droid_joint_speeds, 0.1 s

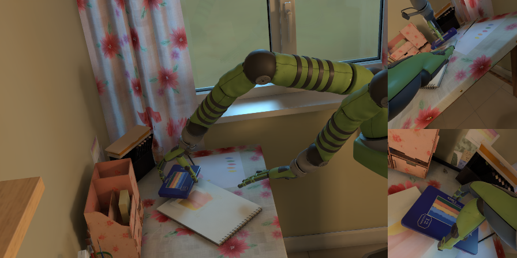R joints 16 55 -57 92 102 17 -71, 481 -775 56, -2 4 -100, 47 -88 -5, 108, tips 15 -19 143, 23 103 144, 6 104 144. L joints -57 84 11 88 -149 28 136, 322 -451 13, 9 -18 -98, -46 87 -20, 31, tips 63 -122 85, 27 -162 112, 4 -174 119. Torso joints 508. Camera 1421 435 1125, -57 -66 -49, -70 70 -14

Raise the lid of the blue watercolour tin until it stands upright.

[-0.34, 0.08, -0.27, 0.42, 0.65, 0.18, -0.49, 0.22, 0.000, 0.000, 0.000, 0.000, 0.000, 0.000, 0.000, 0.000, 0.000, -0.34, 0.35, -0.34, -0.85, 0.57, -0.52, -0.21, 0.74, 0.000, 0.000, 0.000, 0.000, 0.000, 0.000, 0.000, 0.000, 0.000, 0.002]
